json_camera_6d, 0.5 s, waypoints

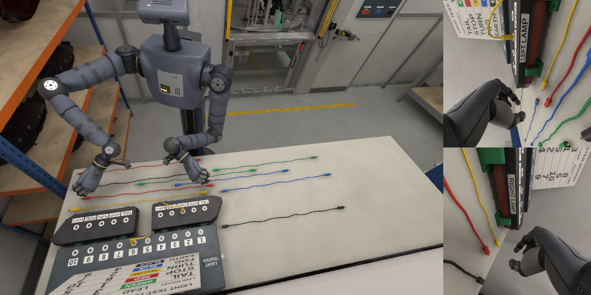R -600 182 844, -83 44 35, 15 77 -62, 7, tips 15 31 125, 15 62 126, 6 44 74, -10 40 66, -21 39 59. L -63 140 918, 76 31 57, -15 -77 62, 7, tips 16 -31 125, 15 -62 125, 6 -44 74, -10 -40 66, -22 -39 59. Base. Camera 908, 6 -60 -79
{"right": {"position": [-0.600, 0.182, 0.844], "rotation": [0.541, 0.464, 0.702, 0.151, 0.767, -0.623], "gripper": 0.007, "thumb": [0.015, 0.031, 0.125], "index": [0.015, 0.062, 0.126], "middle": [0.006, 0.044, 0.074], "ring": [-0.010, 0.040, 0.066], "little": [-0.021, 0.039, 0.059]}, "left": {"position": [-0.063, 0.140, 0.918], "rotation": [-0.633, 0.562, 0.533, -0.154, -0.766, 0.625], "gripper": 0.007, "thumb": [0.016, -0.031, 0.125], "index": [0.015, -0.062, 0.125], "middle": [0.006, -0.044, 0.074], "ring": [-0.010, -0.040, 0.066], "little": [-0.022, -0.039, 0.059]}, "base": [0.000, 0.000, 0.000]}

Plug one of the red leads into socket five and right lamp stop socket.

{"right": {"position": [-0.609, 0.231, 0.909], "rotation": [0.539, 0.464, 0.703, 0.147, 0.770, -0.621], "gripper": 0.007, "thumb": [0.015, 0.031, 0.125], "index": [0.015, 0.062, 0.125], "middle": [0.006, 0.044, 0.074], "ring": [-0.010, 0.040, 0.065], "little": [-0.021, 0.039, 0.059]}, "left": {"position": [-0.068, 0.190, 0.981], "rotation": [-0.627, 0.555, 0.546, -0.141, -0.770, 0.622], "gripper": 0.006, "thumb": [0.015, -0.031, 0.125], "index": [0.015, -0.062, 0.125], "middle": [0.006, -0.044, 0.075], "ring": [-0.010, -0.040, 0.065], "little": [-0.022, -0.039, 0.059]}, "base": [0.000, 0.000, 0.000]}
